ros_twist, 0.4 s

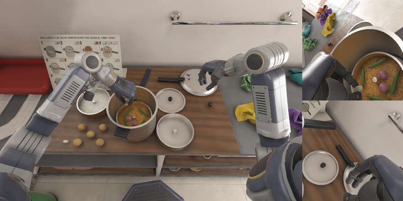R 457 -284 254, 0 0 -100, 97 26 0, 15, tips 15 31 125, 24 62 125, 6 62 126, -10 41 66, -21 39 60. L 484 36 165, 14 2 -99, 32 95 7, 2, tips 15 -33 125, 17 -55 126, 6 -44 65, -10 -43 57, -21 -41 52. Base. Head -9 54. Camera 106 -11 693, 57 -9 -82, -15 -99 0

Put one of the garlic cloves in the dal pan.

right_twist: {linear: {x: 0.000, y: -0.001, z: 0.000}, angular: {x: 0.00, y: 0.00, z: 0.00}}
right_gripper: {position: 0.015}
right_thumb: {thumb_x: 0.000, thumb_y: 0.000, thumb_z: 0.000}
right_index: {index_x: 0.000, index_y: 0.000, index_z: 0.000}
right_middle: {middle_x: 0.000, middle_y: 0.000, middle_z: 0.000}
right_ring: {ring_x: 0.000, ring_y: 0.000, ring_z: 0.000}
right_little: {little_x: 0.000, little_y: 0.000, little_z: 0.000}
left_twist: {linear: {x: 0.004, y: -0.057, z: -0.181}, angular: {x: 0.00, y: -0.04, z: -0.31}}
left_gripper: {position: 0.000}
left_thumb: {thumb_x: 0.004, thumb_y: 0.001, thumb_z: 0.001}
left_index: {index_x: 0.000, index_y: 0.000, index_z: 0.000}
left_middle: {middle_x: 0.000, middle_y: 0.000, middle_z: 0.000}
left_ring: {ring_x: 0.000, ring_y: 0.000, ring_z: 0.000}
left_little: {little_x: 0.000, little_y: 0.000, little_z: 0.000}
cmd_vel: {linear: {x: 0.000, y: 0.000}, angular: {z: 0.000}}
head: {pan: 0.00, tilt: 0.00}
